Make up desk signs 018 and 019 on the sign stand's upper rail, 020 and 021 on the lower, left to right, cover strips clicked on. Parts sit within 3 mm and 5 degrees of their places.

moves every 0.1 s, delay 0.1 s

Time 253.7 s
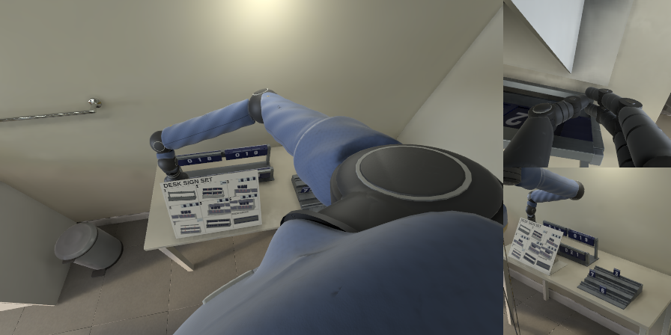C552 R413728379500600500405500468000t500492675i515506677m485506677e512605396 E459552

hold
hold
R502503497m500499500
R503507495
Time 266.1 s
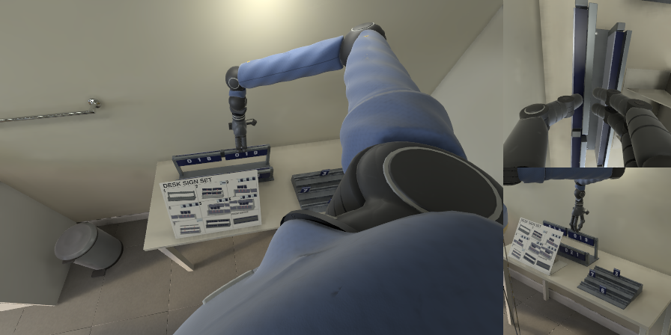C552 R487688428500600494517494402016t500481676i515519678m485519677e580560404 E459552

R516496512504500500500t500504499i500497499m500497499
R515501512504499500500t500497502i500502501m500501501
R509505507
R504507502501500500500t500497501
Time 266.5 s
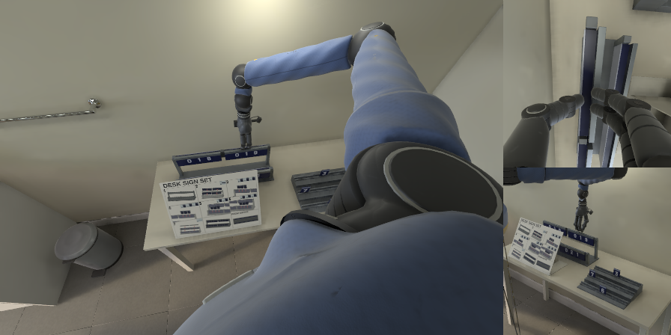C552 R492688433500600499518499402012t500483676i515516677m485517677e586559402 E459552

R501508500e499503500
R501511499i500501501e496503501
R501515499501500500500m500501501
R501515500i500502502
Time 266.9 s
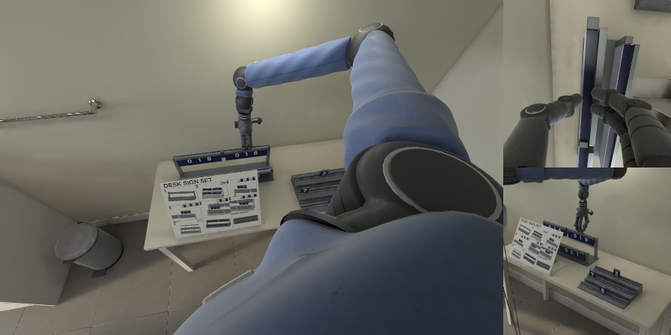C552 R493690435500600499518499402014t500480677i515516676m485517677e585560403 E459552

Ri500504503
Rm500503503
Ri500505504m500504504
hold
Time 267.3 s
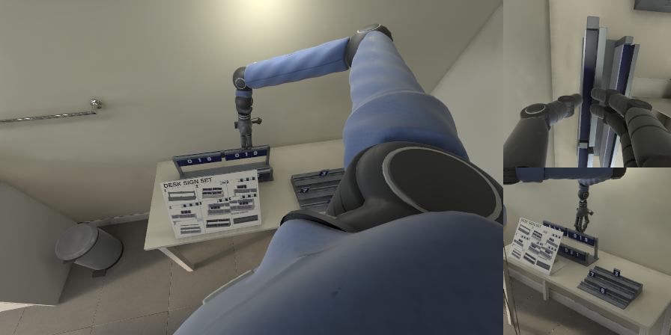C552 R493691435500600498518498402013t500480677i515516676m485516676e584560404 E459552

Ri500506505
Rm500504504
Ri500506505m500505505
R502511499i500507505
